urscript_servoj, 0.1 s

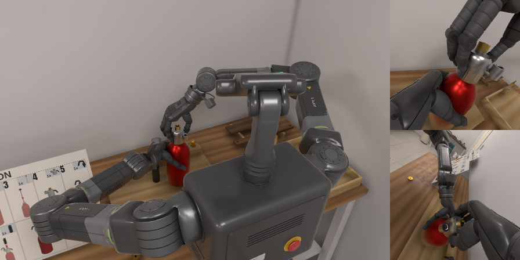R joints 103 30 -100 94 115 -52 -24, 460 -10 230, 0 0 -100, 16 99 0, 39, tips 9 20 124, 22 73 126, 5 75 126, -12 69 122, -29 71 110. L joints 62 43 -84 106 50 -20 86, 461 -16 122, -14 -82 -55, -99 17 -1, 83, tips 12 6 124, 22 -92 125, 4 -92 127, -12 -94 122, -27 -88 110. Torso joints 359. Base. Camera -443 359 1002, 71 -34 -61, -43 -90 1
servoj([1.8057, 0.5321, -1.7428, 1.6362, 2.0123, -0.9036, -0.4205]) # right
rq_move(151) # right
set_thumb([0.009, 0.020, 0.124]) # right
set_index([0.022, 0.073, 0.126]) # right
set_middle([0.005, 0.075, 0.126]) # right
set_ring([-0.012, 0.069, 0.122]) # right
set_little([-0.029, 0.071, 0.110]) # right
servoj([1.0871, 0.7437, -1.4680, 1.8516, 0.8659, -0.3461, 1.5082]) # left
rq_move(36) # left
set_thumb([0.012, 0.006, 0.124]) # left
set_index([0.022, -0.092, 0.125]) # left
set_middle([0.004, -0.092, 0.127]) # left
set_ring([-0.012, -0.094, 0.122]) # left
set_little([-0.027, -0.088, 0.110]) # left
set_torso([0.359])
set_base([0.000, 0.000, 0.0000])

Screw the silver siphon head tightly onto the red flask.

servoj([1.9089, 0.5415, -1.8723, 1.7520, 1.8183, -0.7596, 0.0233]) # right
rq_move(191) # right
set_thumb([0.022, 0.062, 0.108]) # right
set_index([0.020, 0.050, 0.118]) # right
set_middle([0.005, 0.059, 0.121]) # right
set_ring([-0.012, 0.067, 0.122]) # right
set_little([-0.026, 0.069, 0.109]) # right
servoj([1.0778, 0.7405, -1.4615, 1.8530, 0.8540, -0.3662, 1.5204]) # left
rq_move(76) # left
set_thumb([0.015, -0.037, 0.125]) # left
set_index([0.021, -0.063, 0.123]) # left
set_middle([0.004, -0.063, 0.121]) # left
set_ring([-0.012, -0.086, 0.122]) # left
set_little([-0.026, -0.088, 0.110]) # left
set_torso([0.362])
set_base([0.000, 0.000, -0.0001])
